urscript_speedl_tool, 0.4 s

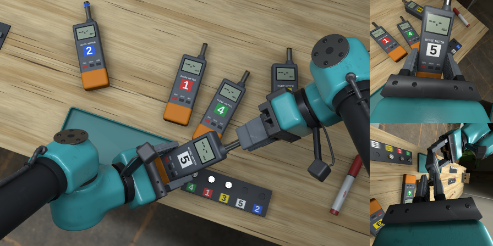R 107 726 129, -79 53 -32, -55 -83 -2, 12. L -17 792 92, 81 47 34, 38 1 -93, 55. Camera 920, 0 98 21, 100 0 0

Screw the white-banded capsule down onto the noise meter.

speedl(in_tool([0.000, 0.001, 0.000, 0.01, 0.01, 0.05]), a=5) # right
rq_move(233) # right
speedl(in_tool([0.000, 0.000, 0.000, 0.00, 0.00, 0.00]), a=5) # left
rq_move(134) # left
